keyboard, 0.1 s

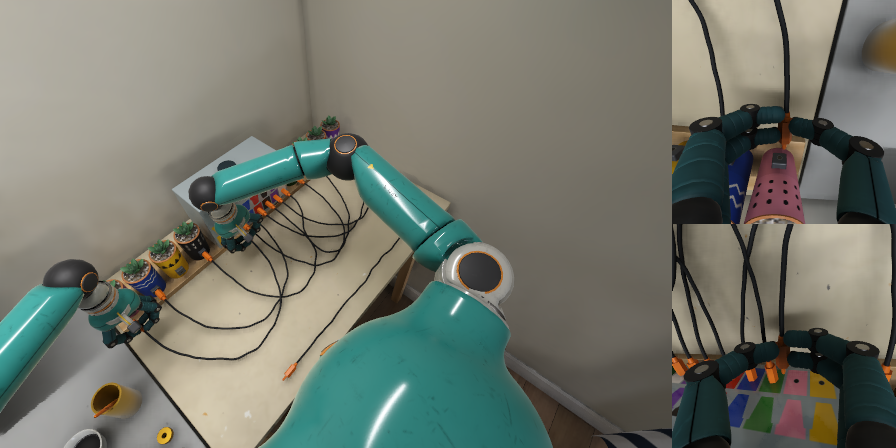R -249 720 479, 11 98 17, -68 20 -71, 5, tips 0 -13 130, 12 8 131, -12 10 131. L -451 718 238, 2 100 -2, -60 0 -80, 5, tips 0 13 130, 12 -7 131, -12 -11 130. Base. Camera 786, -1 81 59, 100 2 0

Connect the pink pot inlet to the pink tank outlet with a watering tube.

R> a5 f5 w4 q1 x5 L> a4 f5 w3 e1 x5
